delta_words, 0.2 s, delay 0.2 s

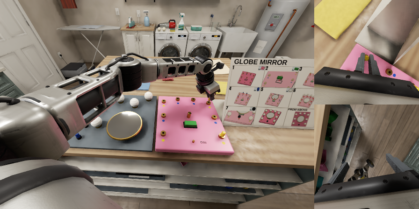R 464 338 -66, 15 98 9, 53 0 -85, 110. L 269 377 462, 48 87 15, 29 0 -96, 12. Base. Head 28 43. Camera 1354, 0 68 73, 100 0 0

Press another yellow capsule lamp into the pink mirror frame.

R right 0 L down 8 tipaway 0 close 12 B500500500
